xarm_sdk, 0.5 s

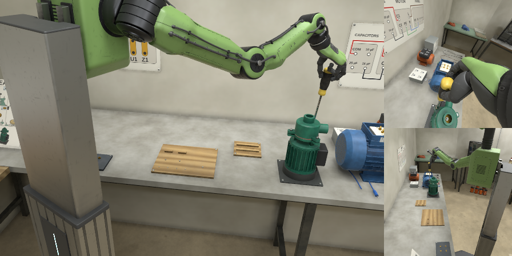R 700 -464 387, 26 17 -95, 40 -92 -5, 23, tips 16 26 124, 24 65 126, 6 64 125, -10 43 56. Base. Camera -530 -760 767, 72 52 -46, 60 -80 2
arm.set_servo_cartesian([700.2, -463.9, 386.7, -176.7, -17.9, 22.5])
arm.set_gripper_position(207)
arm.move_thumb(15.5, 26.1, 124.1)
arm.move_index(23.9, 64.6, 125.6)
arm.move_middle(5.6, 64.3, 124.7)
arm.move_ring(-10.4, 42.8, 55.9)
base.move(0.0, 0.0, 0.0)

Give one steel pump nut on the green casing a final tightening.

arm.set_servo_cartesian([701.0, -460.8, 383.8, -176.3, -23.8, 16.1])
arm.set_gripper_position(75)
arm.move_thumb(17.8, 43.0, 119.4)
arm.move_index(22.7, 56.4, 122.7)
arm.move_middle(6.2, 56.0, 121.9)
arm.move_ring(-10.4, 42.6, 56.0)
